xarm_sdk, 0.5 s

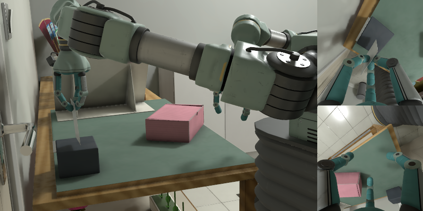R 444 -17 142, 5 10 -99, -22 97 9, 87, tips 0 -52 147, 45 25 146, -45 26 147. L 571 436 204, 0 3 -100, 77 -64 -2, 0, tips 0 9 147, 7 -4 146, -5 -1 143. Base. Camera -453 750 439, 85 -48 -23, -50 -87 -4
right.set_servo_cartesian([444.1, -17.1, 141.5, 174.9, 4.0, -167.5])
right.set_gripper_position(523)
right.move_thumb(0.0, -51.7, 146.5)
right.move_index(44.7, 25.4, 146.3)
right.move_middle(-45.0, 26.0, 146.7)
left.set_servo_cartesian([571.2, 435.9, 204.2, -178.8, -1.6, 50.2])
left.set_gripper_position(0)
left.move_thumb(0.0, 9.2, 146.8)
left.move_index(7.0, -4.4, 145.8)
left.move_middle(-4.9, -0.7, 143.0)
base.move(0.0, 0.0, 0.0)

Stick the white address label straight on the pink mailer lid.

right.set_servo_cartesian([443.6, -17.3, 141.7, 174.9, 4.0, -167.5])
right.set_gripper_position(524)
right.move_thumb(0.0, -52.6, 146.5)
right.move_index(44.7, 25.0, 146.9)
right.move_middle(-45.3, 26.2, 146.7)
left.set_servo_cartesian([570.7, 435.6, 204.7, -178.8, -1.6, 50.2])
left.move_thumb(0.0, 2.2, 142.6)
left.move_index(-1.8, 1.4, 140.1)
left.move_middle(-1.5, -0.9, 142.6)
base.move(-0.6, -11.1, 0.8)
